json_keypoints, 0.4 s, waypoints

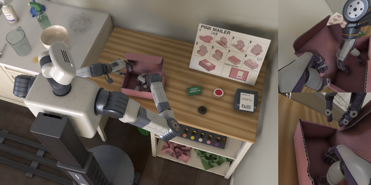R 463 -219 817, 1 0 -100, 68 73 1, 53, tips 15 13 124, 21 81 125, 4 81 125, -13 81 121, -28 82 109. L 478 -111 924, 28 -26 -93, -69 61 -38, 20, tips 15 -29 124, 21 -65 125, 4 -64 124, -12 -65 121, -28 -68 109. Base. Camera -503 -559 2399, 49 19 -85, 26 -96 -7
{"right": {"points": [461.6, -218.7, 937.3, 437.9, -245.4, 817.2, 487.7, -192.4, 817.5], "thumb": [15.2, 13.2, 124.3], "index": [20.9, 81.0, 125.5], "middle": [4.3, 81.1, 125.4], "ring": [-12.5, 80.8, 121.4], "little": [-27.7, 82.3, 109.5]}, "left": {"points": [444.8, -80.4, 1035.3, 463.8, -98.7, 916.5, 491.9, -123.6, 931.8], "thumb": [14.8, -29.0, 124.1], "index": [21.5, -65.2, 125.0], "middle": [3.6, -63.9, 124.3], "ring": [-12.5, -65.5, 121.4], "little": [-27.8, -67.7, 109.0]}, "base": [0.0, 0.0, 0.000]}

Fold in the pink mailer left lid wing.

{"right": {"points": [461.8, -219.0, 925.4, 441.4, -240.4, 805.4, 481.7, -197.5, 805.4], "thumb": [14.2, 18.0, 124.0], "index": [21.9, 84.8, 125.5], "middle": [3.2, 80.8, 126.5], "ring": [-12.5, 80.5, 121.5], "little": [-27.7, 82.1, 109.4]}, "left": {"points": [465.5, -120.7, 1035.6, 488.9, -131.1, 916.7, 523.1, -146.5, 931.6], "thumb": [14.6, -29.1, 124.7], "index": [20.7, -65.2, 125.5], "middle": [3.7, -65.7, 124.4], "little": [-27.6, -67.7, 108.9]}}
